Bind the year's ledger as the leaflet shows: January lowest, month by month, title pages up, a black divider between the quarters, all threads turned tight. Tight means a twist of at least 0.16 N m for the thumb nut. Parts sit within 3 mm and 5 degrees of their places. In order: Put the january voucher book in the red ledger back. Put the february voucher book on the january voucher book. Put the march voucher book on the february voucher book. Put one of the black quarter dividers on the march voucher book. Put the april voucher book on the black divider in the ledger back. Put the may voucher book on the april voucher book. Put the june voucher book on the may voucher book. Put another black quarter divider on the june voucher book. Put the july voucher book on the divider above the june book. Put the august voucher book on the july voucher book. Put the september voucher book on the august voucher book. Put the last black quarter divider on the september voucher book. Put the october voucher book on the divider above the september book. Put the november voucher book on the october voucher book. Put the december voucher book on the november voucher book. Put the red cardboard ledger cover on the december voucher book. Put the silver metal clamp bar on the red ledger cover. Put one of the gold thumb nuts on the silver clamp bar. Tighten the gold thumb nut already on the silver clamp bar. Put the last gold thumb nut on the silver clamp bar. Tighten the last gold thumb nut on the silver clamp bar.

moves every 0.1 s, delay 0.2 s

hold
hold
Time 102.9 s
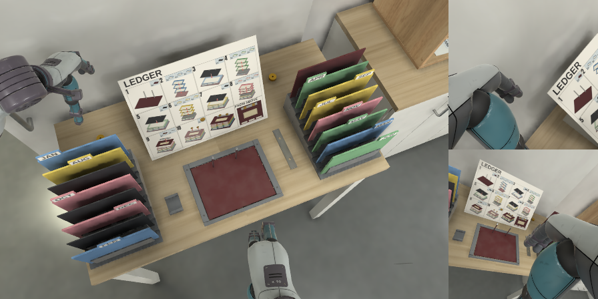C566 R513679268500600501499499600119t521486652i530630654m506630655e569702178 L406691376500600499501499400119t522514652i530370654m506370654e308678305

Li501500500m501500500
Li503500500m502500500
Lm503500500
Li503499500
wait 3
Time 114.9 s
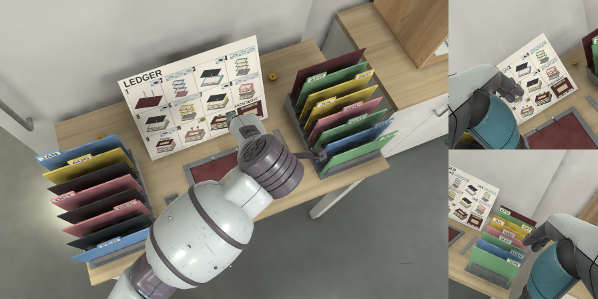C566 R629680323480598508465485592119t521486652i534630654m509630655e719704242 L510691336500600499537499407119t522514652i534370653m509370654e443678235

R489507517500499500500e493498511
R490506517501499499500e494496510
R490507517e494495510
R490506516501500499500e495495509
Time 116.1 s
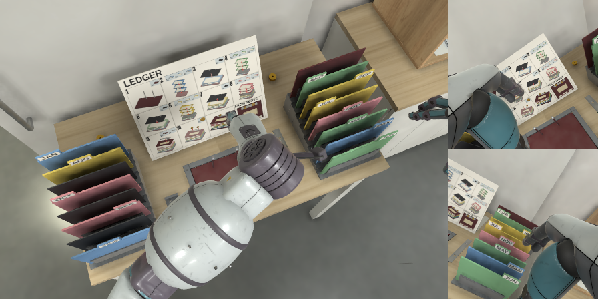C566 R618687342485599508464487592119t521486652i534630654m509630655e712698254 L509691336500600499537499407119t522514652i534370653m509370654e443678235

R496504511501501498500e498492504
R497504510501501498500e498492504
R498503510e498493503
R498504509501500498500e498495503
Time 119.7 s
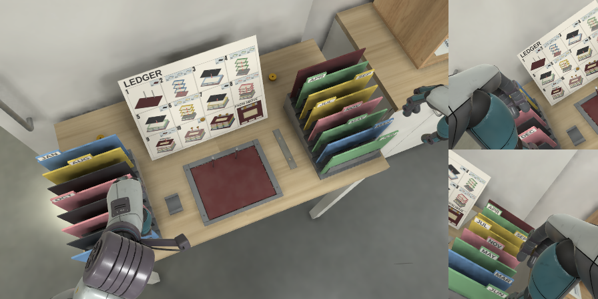C566 R616692357495599514465485593050t522517654i534588655m509588655e709689259 L447692300497600508535508407049t521482653i534412655m509412655e406686182

Rt500511500i500494500m500495500 L450501471502500501500t500489500i500506500m500505500e490499451
Rt500512500i500495500m500495500 L449500471t500489500i500505500m500505500e492496451
Rt500512500 L450501472501500501500t500489500
Rt500504499i500496499m500497499 L452500473502500500500t500497499i500504499m500503499
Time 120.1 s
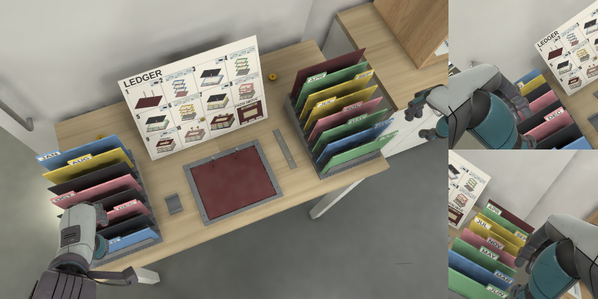C566 R616692357495599514465485593025t522532654i534577655m509577655e709689259 L423692287496599511536512407024t521468653i534424655m509423655e401687156

Rt501513496i499492497m500493497 L461502478t501487496i499508497m500508497
Rt500502500i500500499m501500500 L472500485501500500500t500498500i500499500m501500500
Rt500506499i499499500m500498500 L486500493t500498500i500499500m501500500
Rt501511497i499496499m500496498 Lt501491498i499503499m500503499
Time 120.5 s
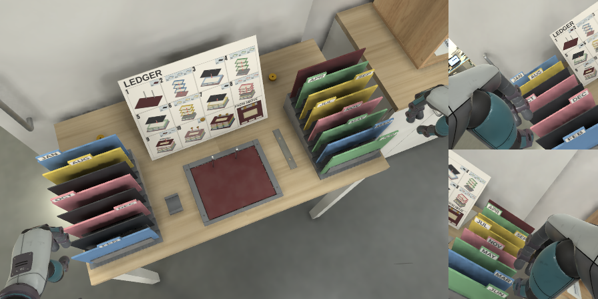C566 R616692357495599514465485593007t522544652i533570653m509571653e709689259 L407692277496599513535514407006t522457651i533430653m509429653e400687142

Rt499499501i500502501m500502501 Lt500501501i500498501m500498501
Ri501504501m500504501 Lt500497500i500501500m499500500
R498500500500499500500 L499501501t499506502i501496501m500496501
R490502500499497499500 L496502510
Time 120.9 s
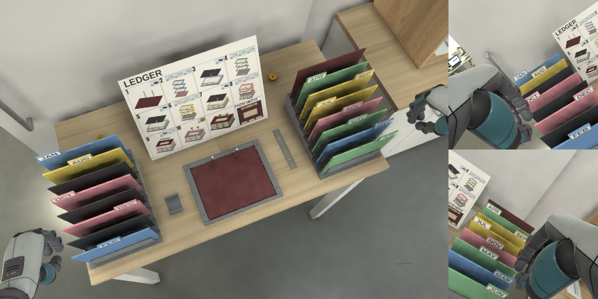C566 R616692357495599514465485593004t522547652i533571654m509571653e709689259 L406692277495599513535514407006t522455652i533428654m509428654e400687141

R481505500499494499500t500499500 L493503522m500498501
R467510501498490499500 L489506537
R457513502498487498500 L485508548e503502542
R451514502497485498500 L483509554
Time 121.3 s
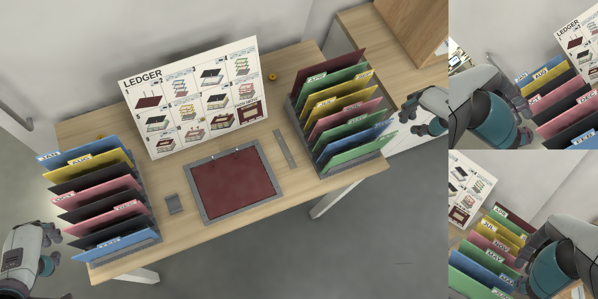C566 R609694357495599512458487590013t521542653i534575654m509575654e705690263 L403693285496599513535514407013t521459653i534426654m509425655e400688149

R450514501498484498500e470506527 L482507555500499501500
R450513500498484499500e470505525 L483507554
R450513499498485499500e468506525 L483506554
R450513500498485499500 L483508554
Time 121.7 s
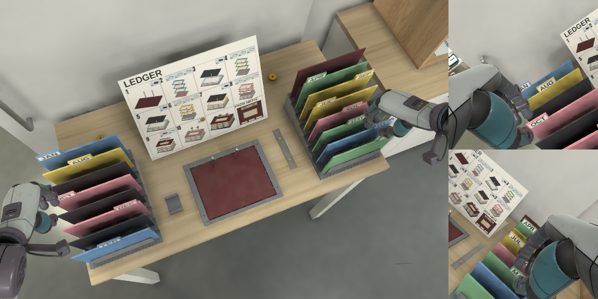C566 R588700357497600508438492578013t521541653i534575655m509575654e693693274 L395696307496599511536512407013t521459653i534426654m509425655e403689170

R450514501498484498500 L483508554500500501500
R449514501497484498500 L483508554
R450514500497485498500 L483507552e523492549
R451513500498485499500 L487506541
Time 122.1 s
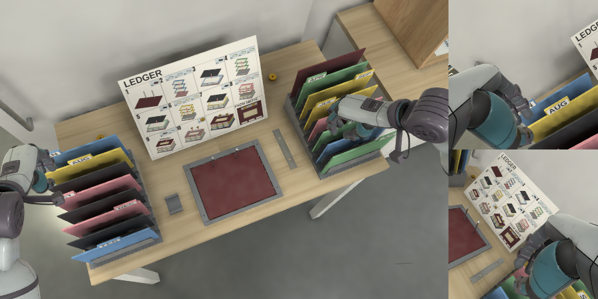C566 R570705357498600504424496565013t521541653i534575655m509575654e682696282 L389699326496599511536511407013t521459653i534426654m509425655e408689186

R454512500499486499500e463502517 L491502528
R464509499499488499500e469501513 L495501514
R475505498499492499500 L497499504501499501500
R488503499
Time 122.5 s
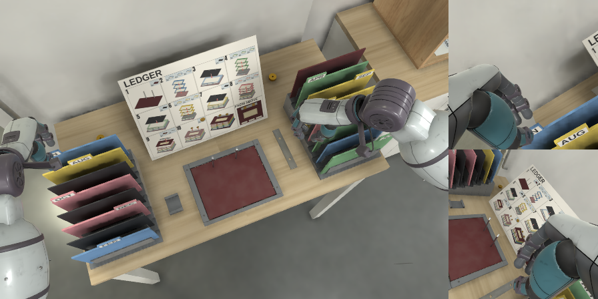C566 R549710357500600500411500546013t521541653i534575655m509575654e661698292 L384702342496599511536511407013t521459653i534426654m509425655e417685205

R496501499
hold
hold
hold
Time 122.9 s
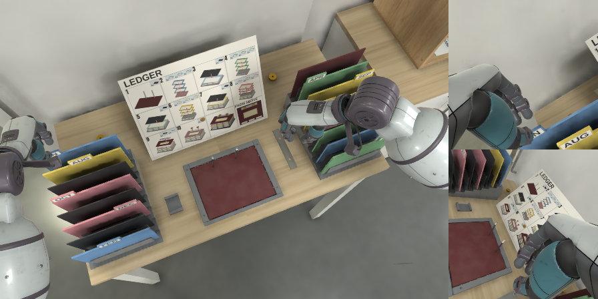C566 R546711356501600500410501543013t521541653i534575655m509575654e658699293 L384702342495599511536512408013t521459653i534426654m509425655e417685205

hold
L499500501
hold
hold
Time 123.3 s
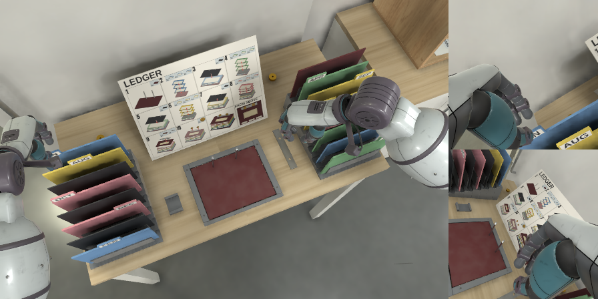C566 R546711356501600500410501543013t521541653i534575655m509575654e658699293 L384702342495599511536512408013t521459653i534426654m509425655e417685205

L500500500
hold
hold
L499508498
L499516497501500499500
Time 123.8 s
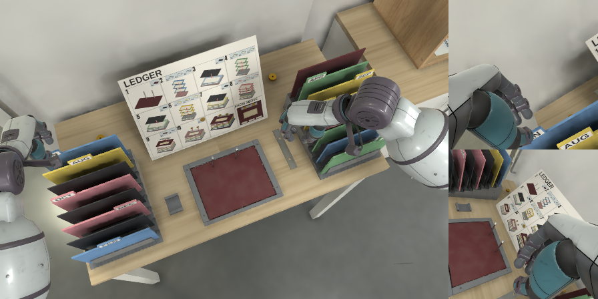C566 R546711357501600500410501543013t521541653i534575655m509575654e658699293 L384702342495599511536512408013t521459653i534426654m509425655e417685205

L499519498
L499517500
L500514500
L501513500
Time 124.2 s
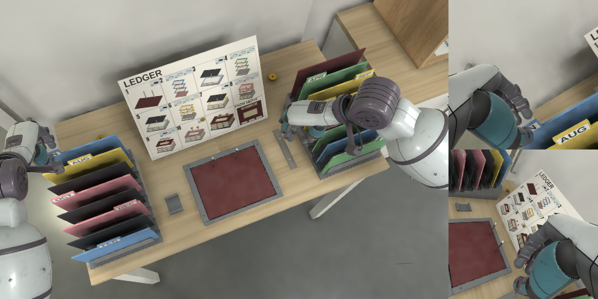C566 R546711356501600500410501543013t521541653i534575655m509575654e658699293 L383708341496599512536513408013t521459653i534426654m509425655e416689203

L501508500
hold
hold
hold
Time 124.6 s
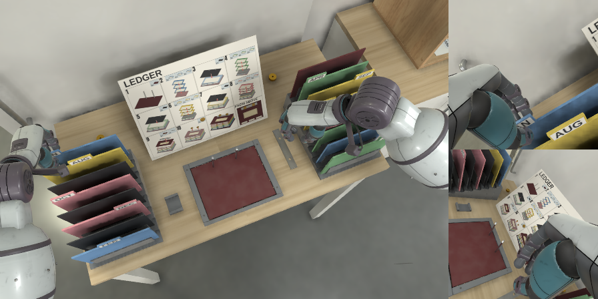C566 R546711357501600500410501543013t521541653i534575655m509575654e658699293 L383712341496599512536513408013t521459653i534426654m509425655e416691202

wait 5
Lt501489499i496512497m497509498
hold
Lt501490499
Lt502489498i498509497m500504499
L500500500t503484495i498513495m500505497
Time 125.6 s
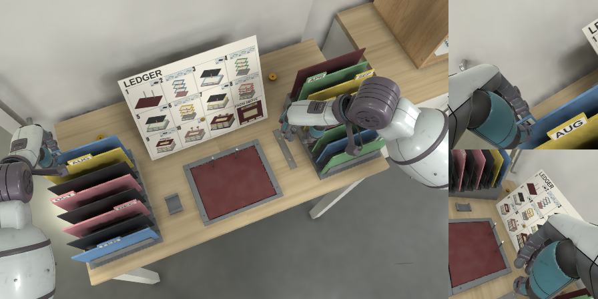C566 R546711357501600500410501543013t521541653i534575655m509575654e658699293 L383711341496599512536513408001t522454653i531432653m506432654e416691202

Lt503479493i499515494m500508496
Lt504474490i500517493m500509495
Lt505472488i500518492m501511494
Lt506470486m502512493
hold
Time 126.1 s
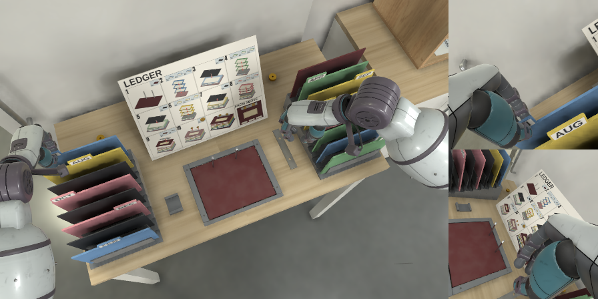C566 R546711357501600500410501543013t521541653i534575655m509575654e658699293 L384711341496599512536512408000t521453653i529433653m505433653e416691202

hold
hold
L500488500
L501475500
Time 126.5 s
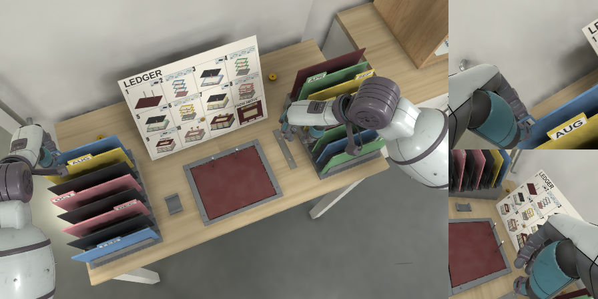C566 R546711357501600500410501543013t521541653i534575655m509575654e658699293 L383712341496599512536512408000t522452653i527433653m507433653e416691202

L506459502
L514455505t501491498i502508497m498502500e506476511
L531466512t502486496i502510495m498503500e508482514
L546485517t503483496i502512495m498504500e509493514
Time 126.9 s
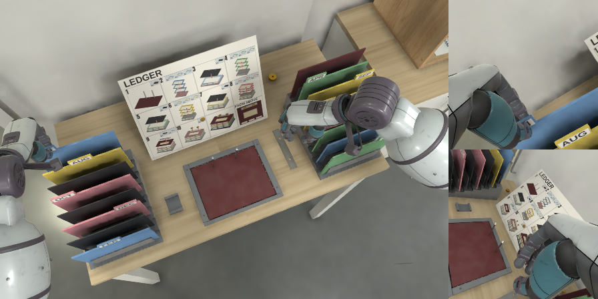C566 R545711356501600500410501543013t521541653i534575655m509575654e658699293 L386698342496599512536513408000t521453653i528433653m507433653e418684205

R500500501 L555498521t504478494i501514494m499506499e510499515
L555500522t504476492i499517492m500507497
L555499521t504472489m502509494
L556499520
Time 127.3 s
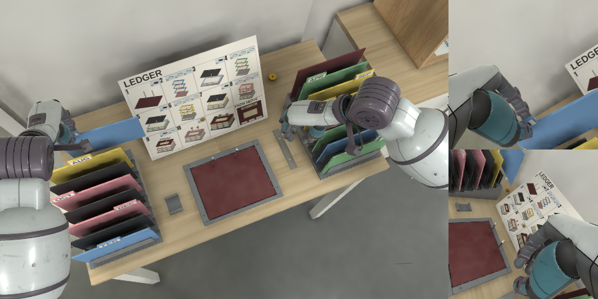C566 R546711357501600500410501543013t521541653i534575655m509575654e658699293 L406694350496599512536513408000t523453654i532433653m504432655e422683212

L556500519e516499520
L556501516502500500500t499493497i500506498m501502499e512499515
L556503504506500502500t500490494i500510495m502503498
L554506489511500504500t500487492i500514493m502505497
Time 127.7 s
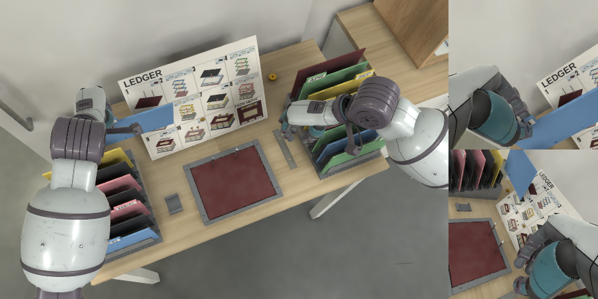C566 R546711357501600500410501543013t521541653i534575655m509575654e658699293 L426694358496599512536513408000t522452654i530433653m505433653e427683218

L546508473515500505500t501483491i499517492m502506497
L538510463518501506500t503476489i499516492m500508497
L534511459519501506500t503473490i498515493m499509497e475526460
L534513460518501506500e479525462
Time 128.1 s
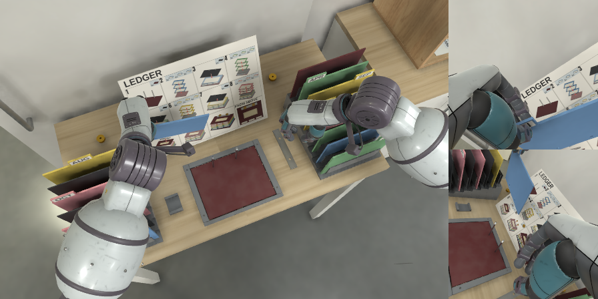C566 R546711357500600500410501543013t521541653i534575655m509575654e658699293 L447696353489595528535531412000t521455652i530436651m508433653e423689214

L534514462518501506500e485526468
L533517464518501506500e490530473
L532518466518500506500e494531477
L530520467518500507500e498533480
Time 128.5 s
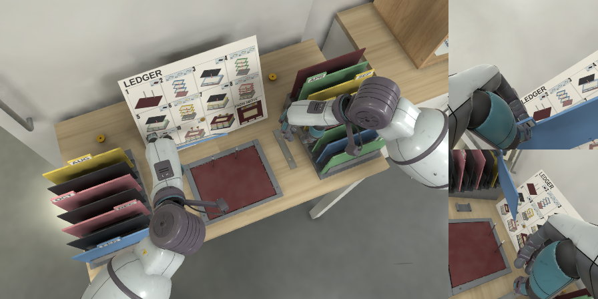C566 R546711357501600500410501543013t521541653i534575655m509575654e658699293 L461701338480582553530557423000t520454652i527435652m506434653e415700199

L529523469518500507500e501535482
L528526472518500507500e504538485
L528529475519500507500e507540487
L527531478519500507500e510542489
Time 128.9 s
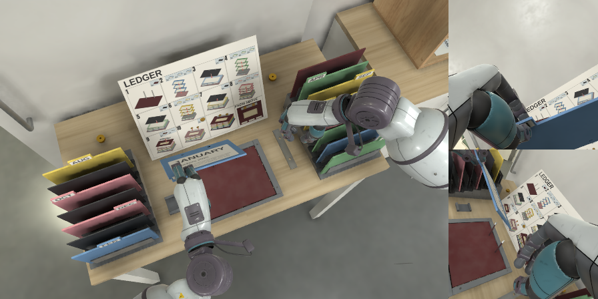C566 R546711356501600500410501543013t521541653i534575655m509575654e658699293 L475710324472561574522579443000t520454652i527435652m506433653e414717188

L527533480519500507500e513542490
L526535481519500507500e516542492
L524537483519500507500e517540493
L524539484519500508500e519539495
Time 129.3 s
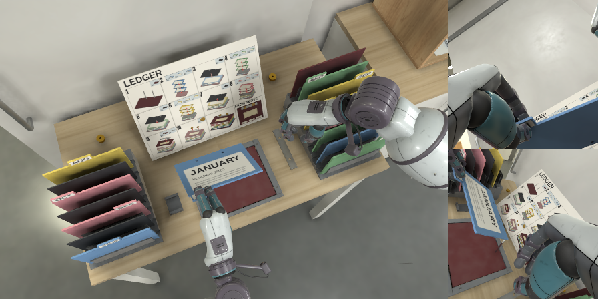C566 R546711357501600500410501543013t521541653i534575655m509575654e658699293 L486721316468537587513593466000t520454652i527435652m506433654e419733184

L524538485519499508500e521536498
L523537486518499507500e521532500
L519531489515500506500e518524502
L513523492511500504500
